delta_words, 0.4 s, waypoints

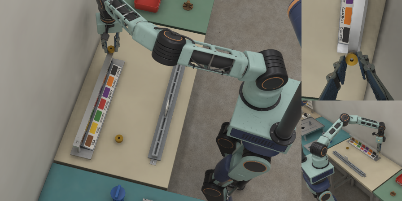R -114 1623 1237, 1 100 0, -99 1 -14, 28. Base. Camera 2585, 2 85 52, 100 -3 0

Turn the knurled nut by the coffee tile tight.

R left 1 cw 1 open 17 B500500500
